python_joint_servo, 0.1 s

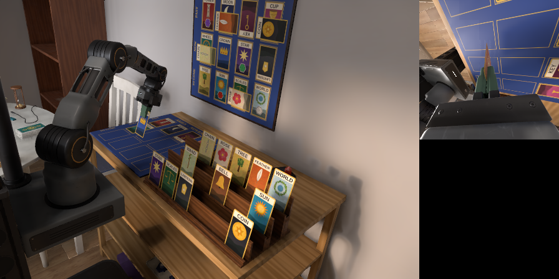R joints -29 40 77 9 81 116, 474 264 139, -34 0 -94, 94 -1 -34, 0. Torso joints 432. Base. Camera -162 -832 635, 62 65 -44, 75 -66 6
arm.servo_j([-0.507, 0.694, 1.337, 0.164, 1.415, 2.032])
arm.gripper.move(0.000)
torso.move(0.432)
base.move(0.000, 0.000, 0.000)

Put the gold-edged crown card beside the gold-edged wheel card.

arm.servo_j([-0.524, 0.843, 1.154, 0.182, 1.459, 2.050])
base.move(0.000, 0.000, -0.001)
